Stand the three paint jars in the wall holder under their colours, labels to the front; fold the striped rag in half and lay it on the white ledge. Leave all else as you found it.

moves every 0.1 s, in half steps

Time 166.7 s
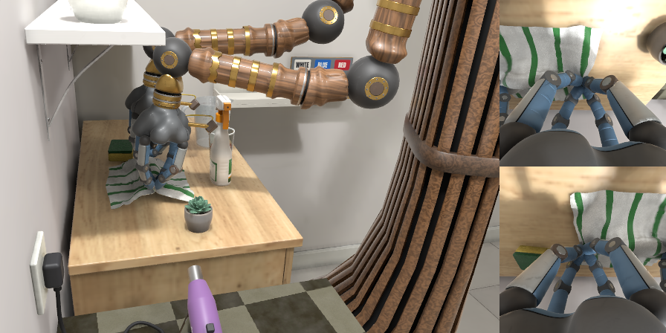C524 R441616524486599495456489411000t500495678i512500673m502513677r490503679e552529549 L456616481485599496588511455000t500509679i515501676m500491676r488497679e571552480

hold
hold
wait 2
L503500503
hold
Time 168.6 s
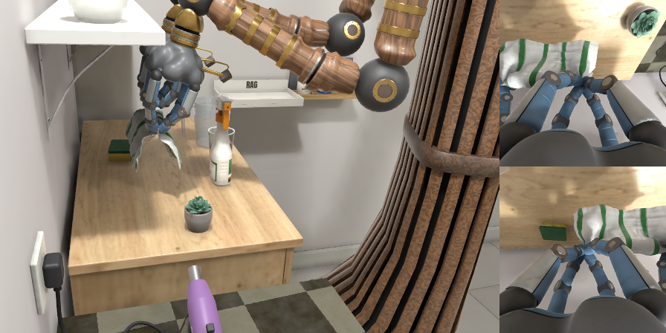C524 R447582528471595493453479414000t500495678i512500673m502513677r490503679e569538550 L459581485471596493583521449000t500509679i514501676m500491676r488497679e576552476

R569438561498528514500 L527438553495528515500
R574442565497530516500 L527442558496530518500
R576446566495532515500 L525444561496532518500
R577452569495534515500 L524450565495532515500
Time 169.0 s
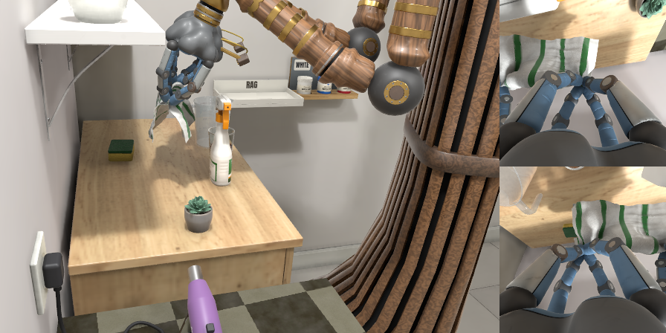C524 R462568541458591498438470427000t500495678i512500673m502513677r490503679e584547566 L464568497459591498567529431000t500510679i514502676m500491676r488497678e581553472

R578456570495534515500 L524454570495534515500
R581460569496534514500 L527458573495534515500
R583466570494534513500 L528462576495534515500
R584474572496534509500 L532472582499534513500i466498474
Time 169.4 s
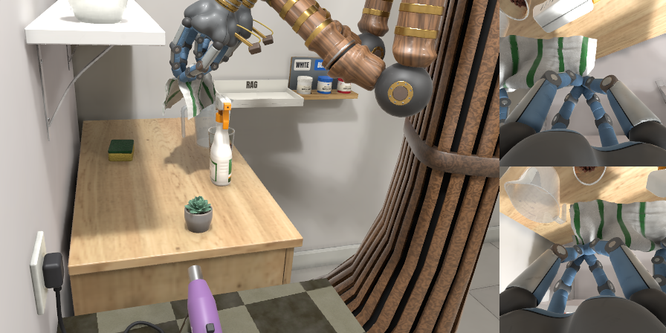C524 R479559556448585506427459446000t500495678i512500673m502513677r491503679e594552593 L469559513449586506544532416000t500510679i514502676m501491676r489497678e584553469

R583484574499534506500e525496622 L536482586500532509500
R584498572503532503500 L543496587502530505500
R584508572504528500500 L549508587506528501500
R586520573506524496500 L556518582507522499500e507498479
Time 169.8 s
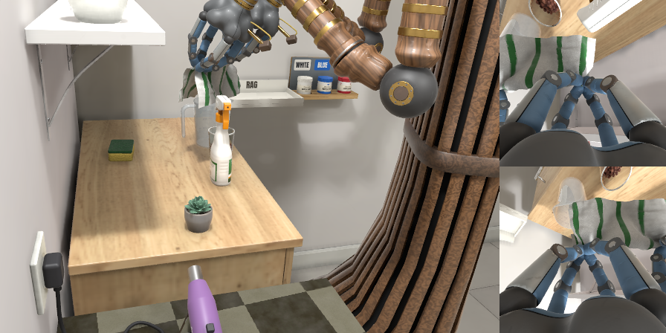C524 R496557572447583519418456463000t500495678i512500673m502513677r491503678e600550620 L477558533448583519522534409000t500510679i514502676m501491676r489497678e586553468

R586528569510520493500 L563526576508518497500
R585536566510518493500 L568532574511516496500
R583540565509516491500e542464584 L568536569510514493500
R582542567509514491500e544460579 L568540569508514492500
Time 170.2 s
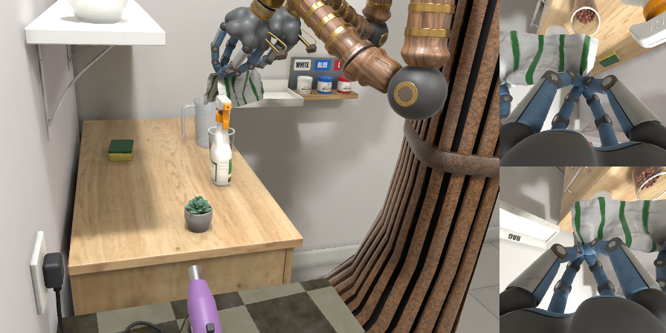C524 R514564587453583530413461472000t500495678i512500673m502513677r491504678e609543641 L491564550453583529513539409000t500510679i514503676m501491676r489497678e588552462

R580546566507514490500e552460571 L565544570508514492500
R577548567502516490500e558460561 L562546573504516491500
R576546566500518489500e564458553 L557544578501518492500
R574544565496522489500e568456543 L550542585497522492500
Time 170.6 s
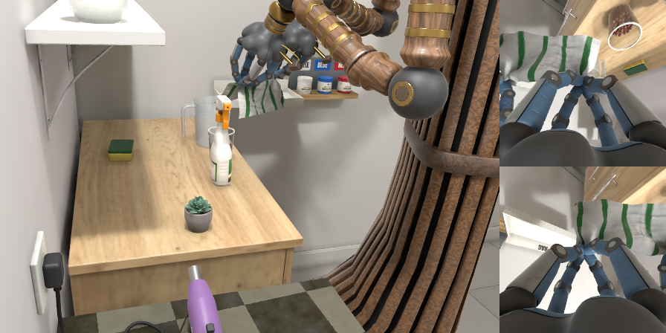C524 R531575602462585537408467481000t500495678i512500673m502513677r491504678e621533656 L504575567462585536504541409000t500510679i514503676m501491676r489497678e588552463

R569544566492526492500e575456533 L539542589492526492500
R560540562488530493500e577462519 L526538595490530493500
R551536558485534494500e575468505 L515534594487532494500
R540530553483534495500e569474493 L507528593485534495500
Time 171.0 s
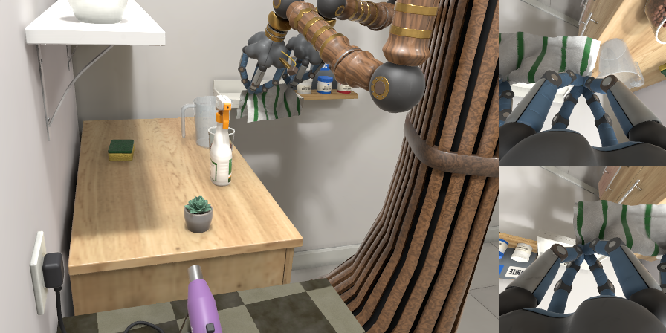C524 R544584616474589537404471504000t500495678i512500673m502513677r491504678e638524661 L510584588474590536487534407000t500510679i514503676m501491676r489497678e581553479

R531526549483534495500e561482485 L501526592485534495500
R525522548485534495500 L495522594485534495500
R517520547485532495500 L494518593485534495500
R508518552486530496500 L490514592486532496500
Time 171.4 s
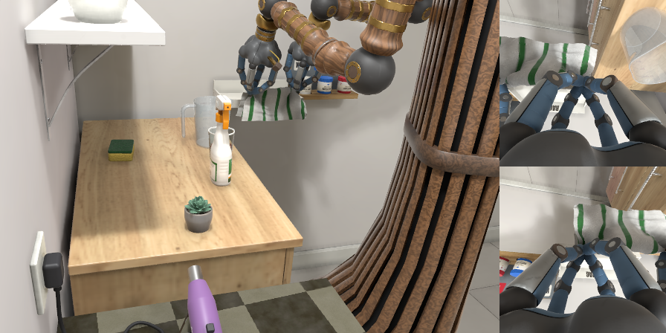C524 R550590627487594530408477531000t500495678i511500673m502513677r491504678e650522657 L510590609486595530464523410000t500510679i512504675m501491676r489496678e572549502

R500514555486526496500r541496466e518504479 L484514589488526497500
R491510560491516496500e507502494 L483510582493516497500
R483508567495508498500e500498504 L481506577495506498500
R479510578e497494512 L478508580
